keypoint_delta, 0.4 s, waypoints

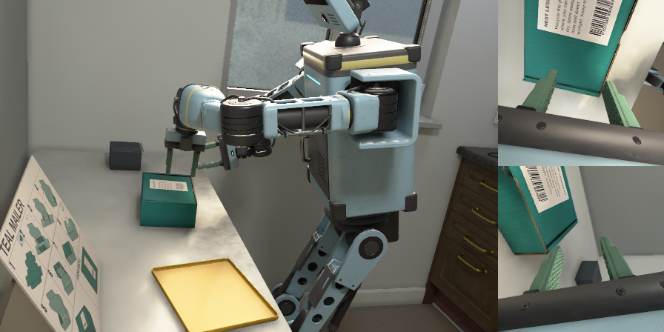R -97 492 1536, -93 30 -20, -29 -95 -5, 50. L -134 483 1359, -4 100 0, 98 4 20, 61. Base. Camera 636, 4 31 95, 99 -13 0

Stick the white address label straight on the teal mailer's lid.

R500500500 L507484465509501501491501497 B500500500
